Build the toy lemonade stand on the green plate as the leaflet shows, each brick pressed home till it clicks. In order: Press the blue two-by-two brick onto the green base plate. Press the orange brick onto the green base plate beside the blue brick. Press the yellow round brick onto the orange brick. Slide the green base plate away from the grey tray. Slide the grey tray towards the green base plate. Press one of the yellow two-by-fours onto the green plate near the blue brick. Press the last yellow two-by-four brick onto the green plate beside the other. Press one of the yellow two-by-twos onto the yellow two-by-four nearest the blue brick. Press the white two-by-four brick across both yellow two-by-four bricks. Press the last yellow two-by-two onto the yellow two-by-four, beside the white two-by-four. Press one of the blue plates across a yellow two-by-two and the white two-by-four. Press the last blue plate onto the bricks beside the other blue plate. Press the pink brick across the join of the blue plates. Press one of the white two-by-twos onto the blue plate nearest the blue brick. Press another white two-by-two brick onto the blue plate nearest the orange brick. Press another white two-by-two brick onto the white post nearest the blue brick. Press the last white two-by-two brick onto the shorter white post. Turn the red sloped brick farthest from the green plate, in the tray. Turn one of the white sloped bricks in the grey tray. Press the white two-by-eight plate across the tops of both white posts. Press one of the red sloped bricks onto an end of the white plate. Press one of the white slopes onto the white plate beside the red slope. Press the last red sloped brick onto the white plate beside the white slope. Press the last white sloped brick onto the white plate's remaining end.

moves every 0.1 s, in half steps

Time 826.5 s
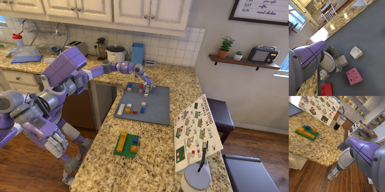C536 R417638350500600500596500472096t515488623i521606624m504606625r487607622e350643327 L523693545500600501401499517025t515473624i524433625m506433625r490460563e426652561

hold
Lr500500497
hold
Lr500499497
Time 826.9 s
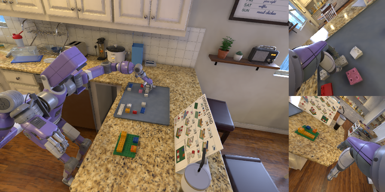C536 R417638350500600500596500472096t515488623i521606624m504606625r487607622e350643327 L523693545500600501401499517025t515473624i523433625m506433625r490460559e426652561

hold
L500492500
L500476500r500499498
L497460492
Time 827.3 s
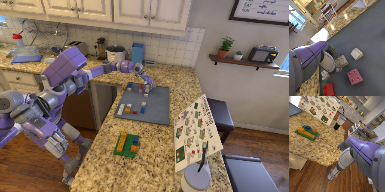C536 R417638350500600500596500472096t515488623i521606624m504606625r487607622e350643327 L523689545500600501401499517025t515473624i523433625m506433625r490458556e426651561

L493448473
L487452448
L478470422
L473484405
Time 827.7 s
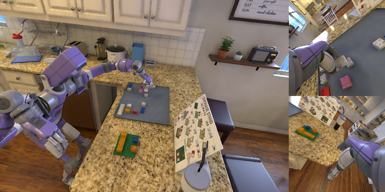C536 R417638350500600500596500472096t515488623i521606624m504606625r487607622e350643327 L519681531500600501401500517025t515473624i523433625m506433625r490458556e427649560

L473492400
L474496395497500500500
L474498398e518492487
L471498398e524488482
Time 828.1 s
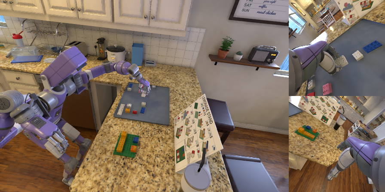C536 R417638350500600500596500472096t515488623i521606624m504606625r487607622e350643327 L513680509500600500401500517025t515473624i523433625m506433625r490458556e430649558

L470498397500500500500
L471498395
L473498394
L471498395
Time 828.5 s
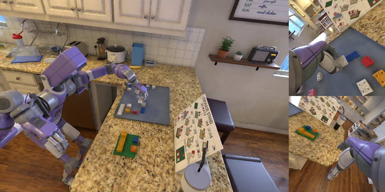C536 R417638350500600500596500472096t515488623i521606624m504606625r487607622e350643327 L507679486501600500401501516025t515473624i523433625m506433625r490458556e437647551

L471498398e542488452
L471498395e542484446
L473498397e544486436
L474498398e542488432
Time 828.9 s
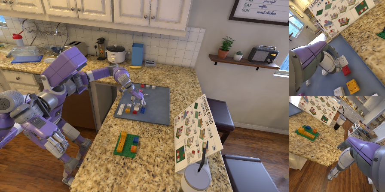C536 R417638350500600500596500472096t515488623i521606624m504606625r487607622e350643327 L500679464500600500401500516025t515473624i523433625m506433625r490458556e447645539

L471498395499500499500
L471496395
L473496397
L473498397e528488412
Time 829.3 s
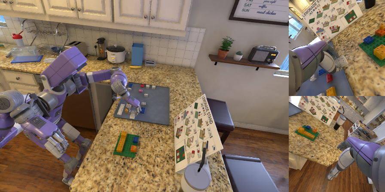C536 R417638350500600500596500472096t515488623i521606624m504606625r487607622e350643327 L494678440501600499401501516025t515473624i523433625m506433625r490458556e455643521

L471500398500498500500t503464484r499499500e521486408
L471498398e515488405
L473498400499500499500e508490404
L473500400e502494407
